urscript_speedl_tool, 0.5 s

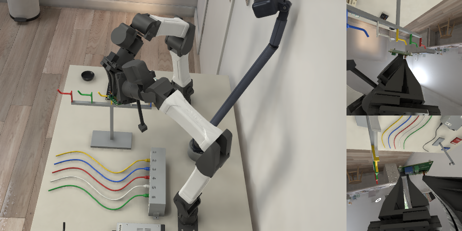R -101 1042 1135, -49 72 -49, 55 -18 -82, 13. L -82 1027 1086, -50 52 70, -85 -13 -51, 0. Camera 1360, 7 71 70, 100 -10 0

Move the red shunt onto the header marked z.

speedl(in_tool([0.000, 0.000, 0.000, 0.00, 0.00, 0.00]), a=5) # right
rq_move(246) # right
speedl(in_tool([-0.009, 0.002, -0.005, -0.01, -0.02, -0.01]), a=5) # left
rq_move(204) # left
